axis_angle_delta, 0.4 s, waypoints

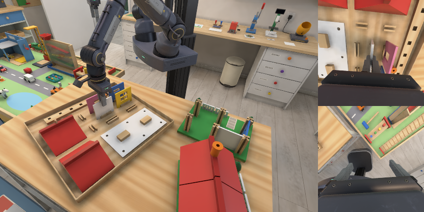R 374 -243 1049, 0 0 -100, 0 -100 0, 110. L 528 369 842, 0 0 -100, 32 -95 0, 5. Base. Camera 620 1011 1345, -40 -65 -65, -87 49 4

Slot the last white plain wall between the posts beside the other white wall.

right position: 0.0 0.0 0.0; rotation: 0.51 -0.86 -0.02 0.1
left position: -1.2 1.1 4.2; rotation: -0.02 0.01 -1.00 3.0; gripper: 0.0
base: 0.0 0.0 0.0
